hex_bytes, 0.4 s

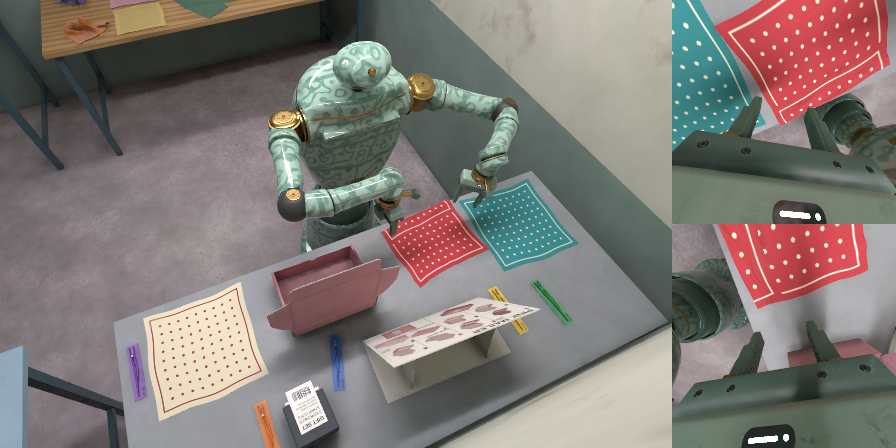R 182 1101 722, 8 100 -5, 41 -7 -91, 60. L 459 1096 816, -13 99 -6, -97 -12 23, 60. Base. Camera 2039, 1 84 55, 100 -1 0

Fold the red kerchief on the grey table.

8008707ED8407CF80374D84781080B82E788B6F73C800800800
